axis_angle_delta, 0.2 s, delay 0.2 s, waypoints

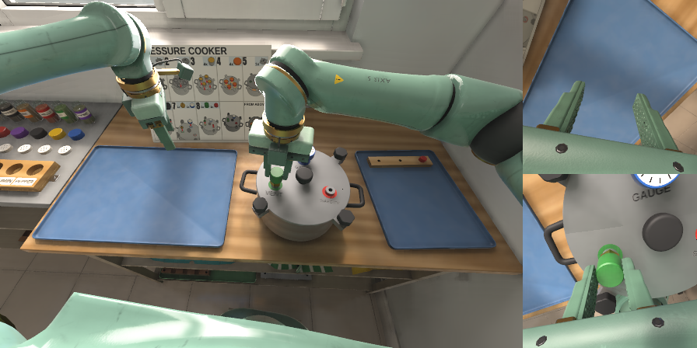R 429 14 951, -1 1 -100, -7 -100 -1, 29. L 484 280 974, 1 -1 -100, -90 -44 -1, 56. Base. Head 8 54. Camera 156 10 1317, 58 8 -81, 14 -99 0

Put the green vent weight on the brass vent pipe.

right position: 0.0 0.0 -1.3; rotation: -0.44 -0.90 -0.07 0.5; gripper: 0.0
left position: 0.1 0.0 0.0; rotation: -0.13 0.01 0.99 0.9
base: 0.0 0.0 -0.1
head: -0.3 -0.1
